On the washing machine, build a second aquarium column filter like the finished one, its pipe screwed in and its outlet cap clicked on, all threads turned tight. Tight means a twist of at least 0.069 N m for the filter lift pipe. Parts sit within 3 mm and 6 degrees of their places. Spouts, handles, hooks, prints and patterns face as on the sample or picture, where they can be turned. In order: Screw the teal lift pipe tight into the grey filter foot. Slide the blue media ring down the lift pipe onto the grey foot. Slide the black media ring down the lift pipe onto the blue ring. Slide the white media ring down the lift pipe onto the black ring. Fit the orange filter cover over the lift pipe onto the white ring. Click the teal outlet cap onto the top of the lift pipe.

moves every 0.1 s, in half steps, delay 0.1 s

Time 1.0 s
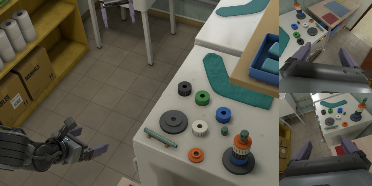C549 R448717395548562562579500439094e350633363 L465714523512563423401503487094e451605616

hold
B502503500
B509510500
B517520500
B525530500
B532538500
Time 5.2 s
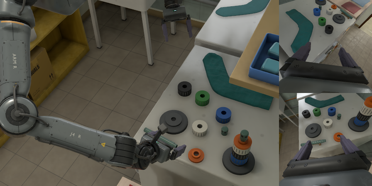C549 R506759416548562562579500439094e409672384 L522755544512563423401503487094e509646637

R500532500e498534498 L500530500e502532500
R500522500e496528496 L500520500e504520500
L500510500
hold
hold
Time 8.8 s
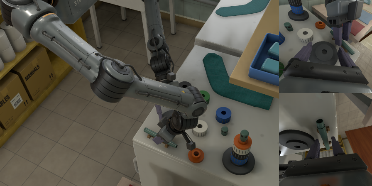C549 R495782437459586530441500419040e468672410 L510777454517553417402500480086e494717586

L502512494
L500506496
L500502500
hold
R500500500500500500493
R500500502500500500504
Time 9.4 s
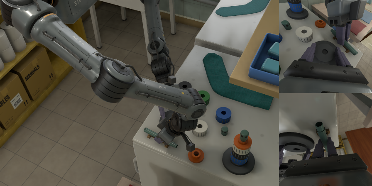C549 R495784437459587529441500419017e468673411 L511779453517553417402500480064e493717583

hold
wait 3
R500488500504498492500
R502472502505494482500
R506448498509488468500
R512428502514482453500
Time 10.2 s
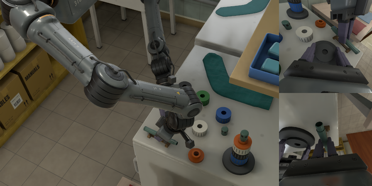C549 R495779437467589530445508417017e465671405 L511779454517553417402500480064e493717584

R514424507514478441500
R519430519511476433500e385476421
R521444527507474432500e390496442
R523458531503474432500
R525468535497474430500
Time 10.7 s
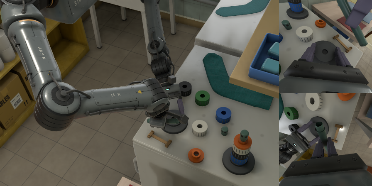C549 R501761441514592536480538410017e438662382 L511779454517553417402500480064e493717584

R527474537491476430500
R526480539487478430500
R526484539481480431500
R524490539477484431500
R523496537475488433500e481560523
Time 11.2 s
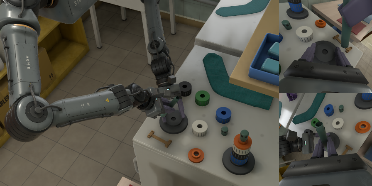C549 R508754451562571534523525406017e419668379 L511779454517553417402500480064e493717584

R517518529478492447500
R511534520483496463500
R504532512489498480500
R500520506
R500510500
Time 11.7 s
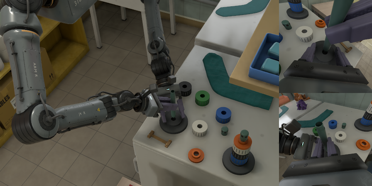C549 R512759457582550528532499405017e417682386 L511779454517553417402500480064e493717584

hold
hold
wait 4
R498506502
R498512504
R498514504
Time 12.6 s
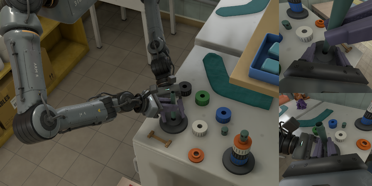C549 R512760457582550528533500405017e417683386 L511779454517553417402500480064e493717584

R500512500
R500510500
R500508500
R500506500
R498506502500500500490
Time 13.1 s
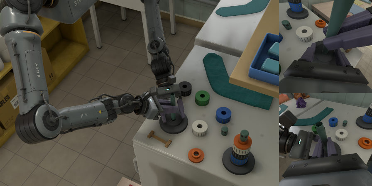C549 R512764457582550528532500405017e418685387 L511779454517553417402500480064e493717584

R498504502
R498504502500500500504
hold
hold
hold
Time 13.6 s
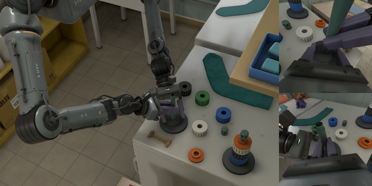C549 R512764457582549528532500405017e418685388 L511779454517553417402500480064e493717584

hold
hold
R498504502500498502523
hold
hold
hold
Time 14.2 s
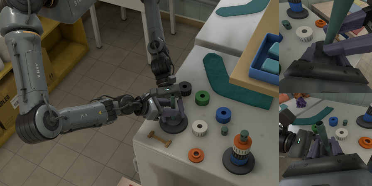C549 R512764457582550529533500406040e418685388 L511779454517553417402500480064e493717584

R500498502496490506500
R500492504491470518500
R500486502483452531500
R496484502472436539500
R494480502464426541500e610400494
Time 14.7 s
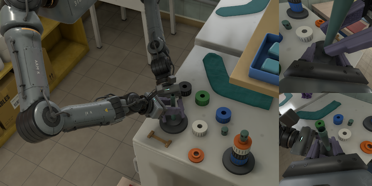C549 R512763458568562540552499414040e423676383 L511779454517553417402500480064e493717584

R494478498454418542500e641396522
R492476492441412538492e660394556
R494472492433408529500
R496472492433410517500
R498476494444426508500
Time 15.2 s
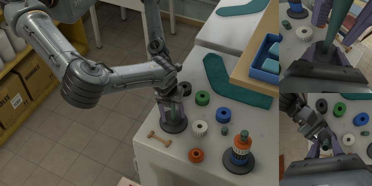C549 R510757458509595530597498477040e460649393 L511779454517553417402500480064e493717584

R500482494458446502500
R500490496476472499500
hold
hold
R500500500500500500500
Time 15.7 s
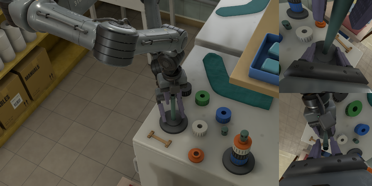C549 R510753456500600500598500519032e475639408 L511779454517553417402500480064e493717584

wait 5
R500500498500500500481
R500500496500502500500
R500500496500508500500
R500500500500518500500
R500502500500550500500
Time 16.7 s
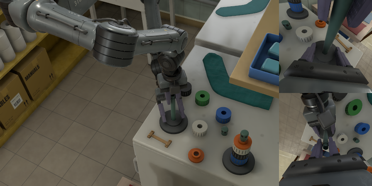C549 R510753456500600500599500516018e475639408 L511779454517553417402500480064e493717584

R500502500500582500500
R500502500500598500500
R500502500500600500500
R500502500500600500500
R500502500500600500500e490522490
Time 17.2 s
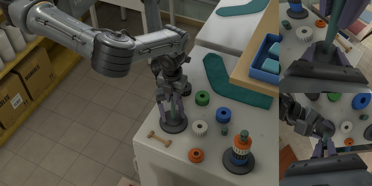C549 R510753456500600500584500446017e473646405 L511779454517553417402500480064e493717584

R500502500500600500500
R500502500500600500500
R500502500500602500500
R500500500500600500500
R500500500500600498500e492518496
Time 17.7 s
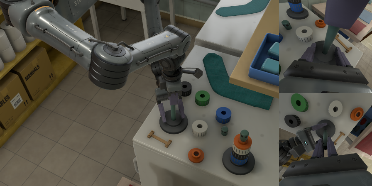C549 R510753456500600500504500400017e470653404 L511779454517553417402500480064e493717584

R500500500500600500500e500500500
R500500500500600500500
R500500500500600498500e502498502
R500500500500600500500e502496502
R500500500500600500500e502496502
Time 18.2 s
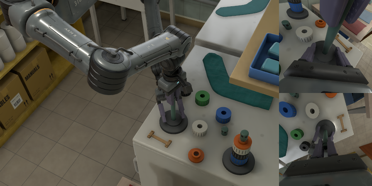C549 R510753456500600500421500439017e469655403 L511779454517553417402500480064e493717584

R500500500500600498500e500500500
R500500500500600500500
R500500500500600500500e500500500
R500500500500600500500e502494500
R500500500500600500500e502494500
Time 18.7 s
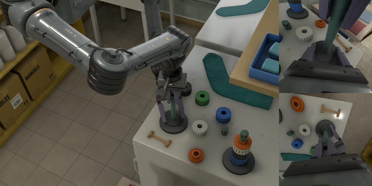C549 R510753456500600500405500530017e469655403 L511779454517553417402500480064e493717583

R500500500500600500500e500500500
R500500500500602500500e498506500
R500500500500598500500e500500500
R500500500500576500500
R500500500500552500500e498502498
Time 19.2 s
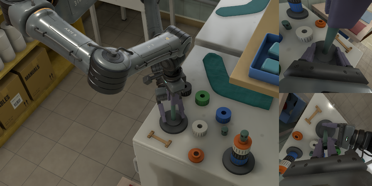C549 R510753456500600500469500595017e469655403 L511779454517553417402500480064e493717583

R500500500500528500500
hold
hold
R500500500500498500514
hold
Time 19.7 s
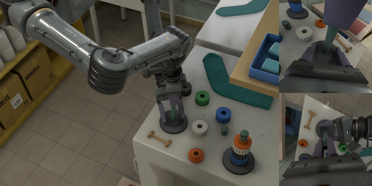C549 R510753456500600500493500600017e469656403 L511779454517553417402500480064e493717584

R500500500500494500500
R500500500500482500500
R500500500500446500500
R500500500500410500500
R498500500500394500500e510468504
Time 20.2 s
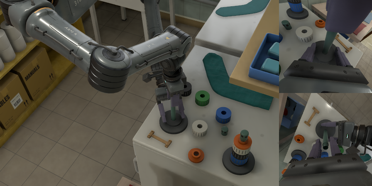C549 R510753456500600500464500593031e469655403 L511779454517553417402500480064e493717584

R498500502500392500500
R500500500500392500500
R500500500500392500500e510468508
R500500500500390500500
R500500500500390500500
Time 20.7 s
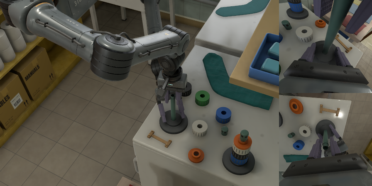C549 R510753456500600500401500517031e472646405 L511779454517553417402500480064e493717584

R498500500500392500500e515468515
R498500500500392500500
R500500500500392500500
R500500500500392500500e506484508
R500500500500392500500
